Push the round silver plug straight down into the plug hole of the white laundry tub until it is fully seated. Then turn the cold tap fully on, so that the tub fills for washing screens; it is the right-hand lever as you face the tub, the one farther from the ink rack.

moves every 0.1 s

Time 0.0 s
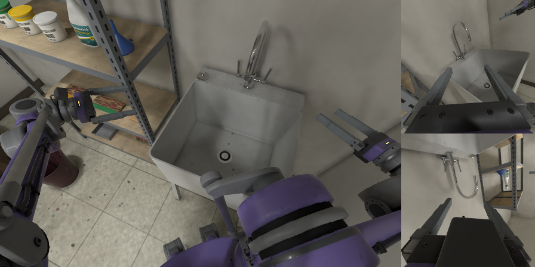C558 R586602330454515587413471459080e523554254 L445610350589520541537519409080e442559244

hold
R497501502500499498500
R491504504500497496496
R483507509501495493500
R476510513502493489500
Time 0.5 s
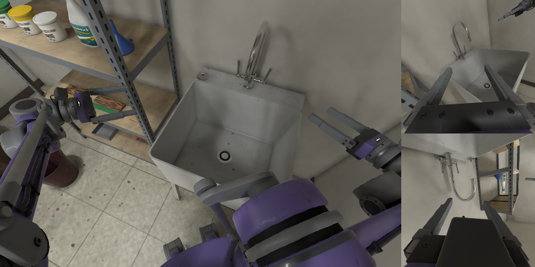C558 R580604333450518585414479454076e522554253 L445610350589520541538519409080e442559244

R472512516502491486500
R470513518502490484496
R469514519502490484500
R469514518502490485500
R469514518503490485500
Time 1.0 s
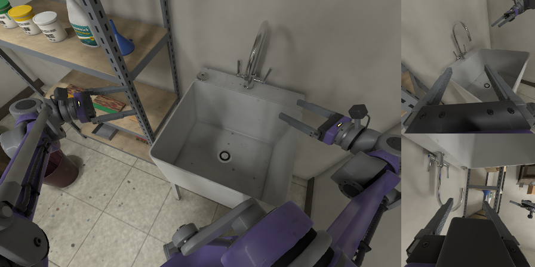C558 R564611343442530576422505438072e519554247 L445610350589521541538519409080e442559244

R469513518503490484497
R470513518502490484500
R470513517502490484500
R471513517503490485500
R471514516503490485496
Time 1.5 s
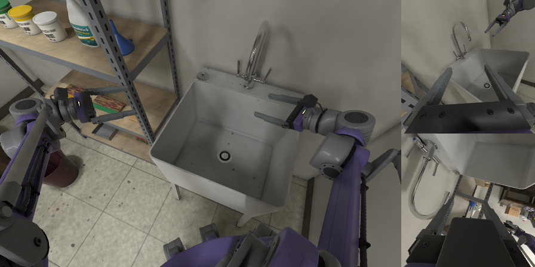C558 R547618353439544566440529426065e521554240 L445610350589520541538519409080e442559244

R472514515502489485500
R472514514502489485500
R473514514502489485500
R473514514502489485496
R474514514502489485500
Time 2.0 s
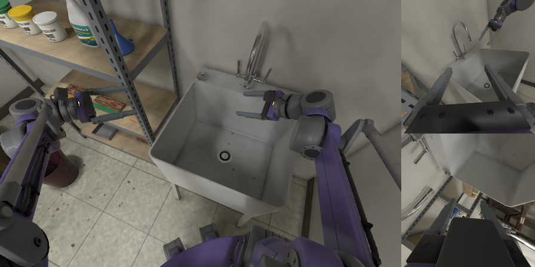C558 R532626361441559556467546417061e527553238 L445610350589521541538519409080e442559244

R475515514503489485500
R476514514503489486500
R476514514502489486496
R476513515502489485500
R477512517503488485500
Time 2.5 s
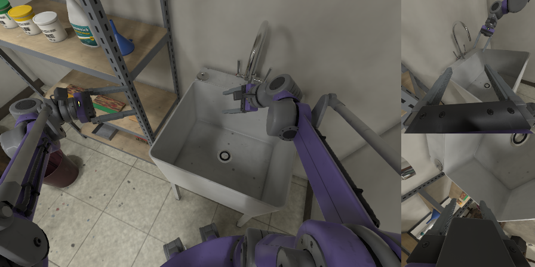C558 R519634369449572547499554416057e533552243 L445610350589521541538519409080e442559244

R478512518504488486500
R479512519504489486496
R480511520504489486500
R481510522504488486500
R482510523504488487500
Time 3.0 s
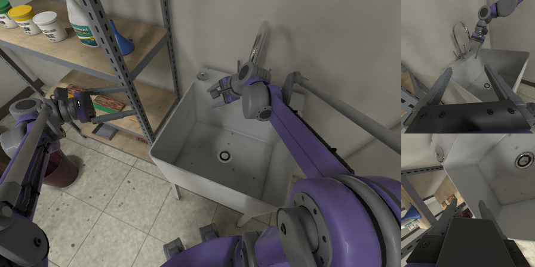C558 R508640380459581542532556424053e536552255 L445610350589521541538519409080e442559244

R483510525504488487496
R485510527504488486500
R487509528504488486500
R489510529503488486500
R491510531503488486497
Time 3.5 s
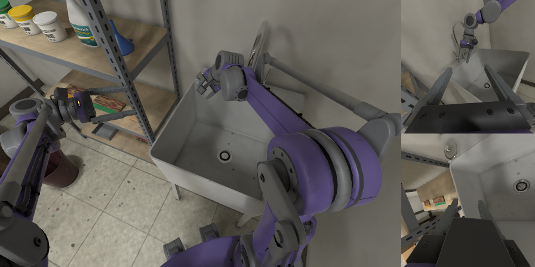C558 R500646395472587540562548438046e534555272 L445610350589521541538519409080e442559244

R494511533503488486500
R496511534503488486500
R497511536502488486500
R498511537502488486496
R501512538502488486500
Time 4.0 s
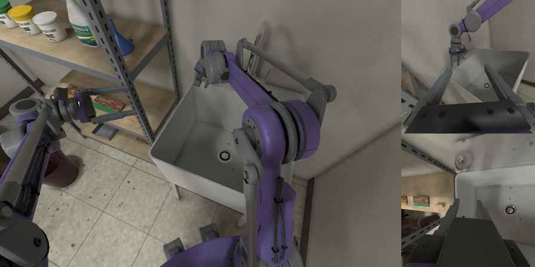C558 R498652414486591539585531457042e529564290 L445610350589521541538519409080e442559244

R502512539502488486500
R502512540502488486500
R503512540502488486496
R503512538502488487500
R502511536502489488500
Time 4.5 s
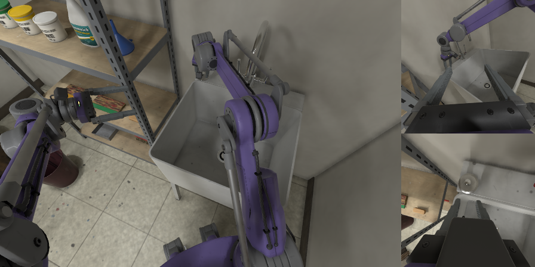C558 R500659435500592540597509479038e524580309 L445610350589521541538519409080e442559244

R501508528502491490500
R501505518502494494500
R500502510502497497500
R501500505501499498497
R500500502500499499497
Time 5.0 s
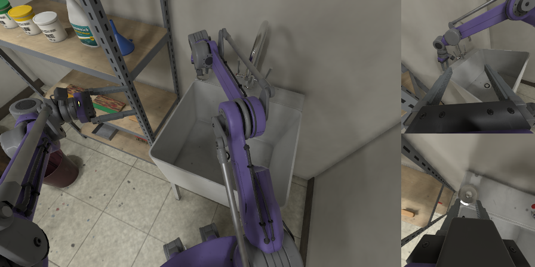C558 R500660443505591542599500487035e522590316 L445610350589520541538519409080e442559244

hold
hold
R500501500
R501505504
R501510508
R502514510
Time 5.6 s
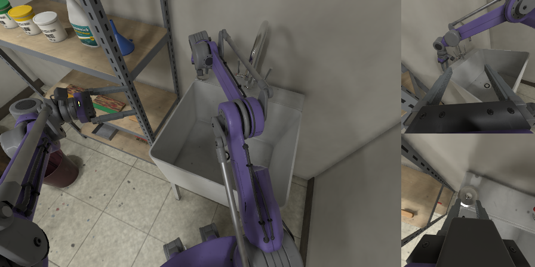C558 R500663444505591542599500487035e522592318 L445610350589520541538519409080e442559244

R502515510500500500497
R502513509
R502511508
R501507505
hold
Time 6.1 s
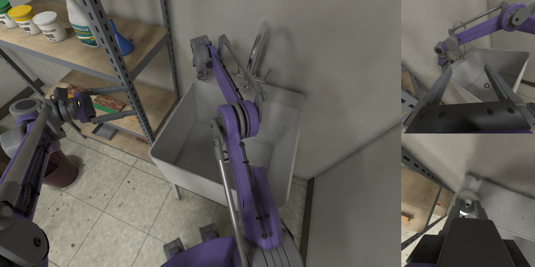C558 R501669449505591542599500487032e522599322 L445610350589521541538519409080e442559244

hold
R500499499500500500468
hold
R500500500
hold
hold
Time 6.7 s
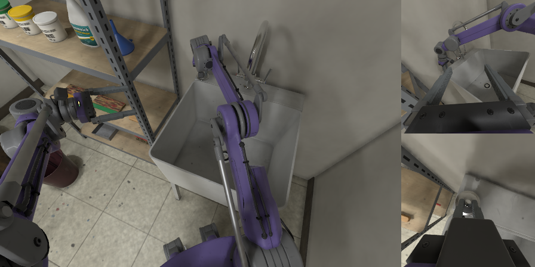C558 R501669449505591542599500487019e522599322 L445610350589520541538519409080e442559244

hold
R500493495500501500500
R500487487500503500500
R502484474500508500500
R506485462500512499500
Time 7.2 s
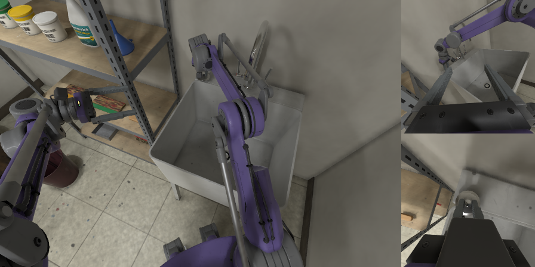C558 R502664441509591541598500479019e522591317 L445610350589520541537519409080e442559244

R510490453500515499500
R512497448500517500500
R515509448500518500500
R517521451499519500500
R518531457499518500500
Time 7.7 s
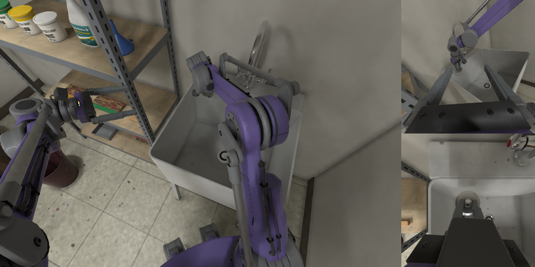C558 R509668414521590537586500450019e523572300 L445610350589520541537519409080e442559244

R519537462499518500500
R519541465499517500500
R519542466499516500500
R519542466499516500500
R519541467499517500500
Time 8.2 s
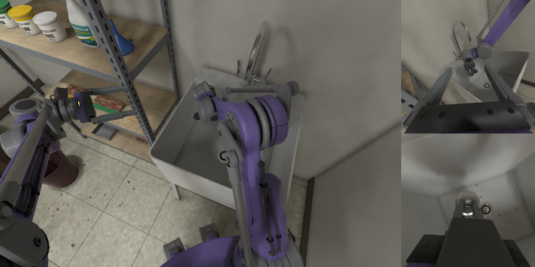C558 R520690395531591529567500426019e523572300 L445610350589521541538519409080e442559244

R519542467499516500500
R518543468499516500500
R517543468500515500500
R517543469500515500500
R516544470499514500500
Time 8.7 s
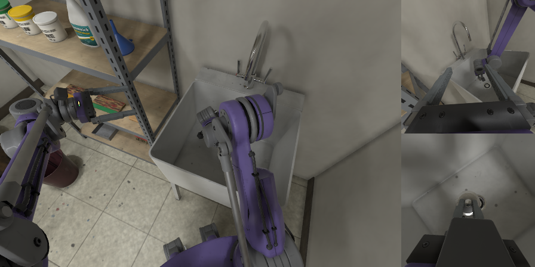C558 R530714378538590519543501410019e521580309 L445610350589521541538519409080e442559244

R514546472499513500500
R511546478499510500500
R508543485500507500500
R504533492
R502520496
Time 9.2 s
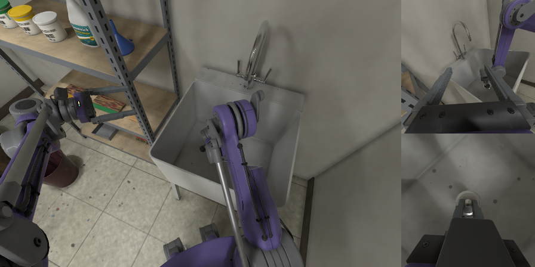C558 R534735369540590514531500405019e519596320 L445610350589521541538519409080e442559244

R500510499
R500505500
R500502500
hold
hold
R500505499
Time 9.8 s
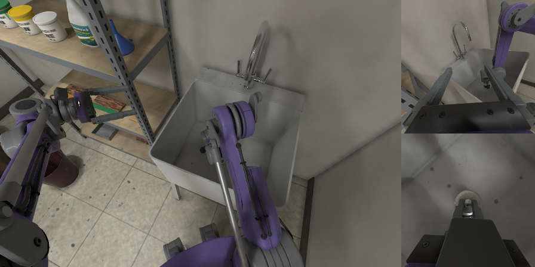C558 R534737369540591513531500405019e519599321 L445610350589520541538519409080e442559244

R499511498
R499515498
R499516499
R500513499
R500509499
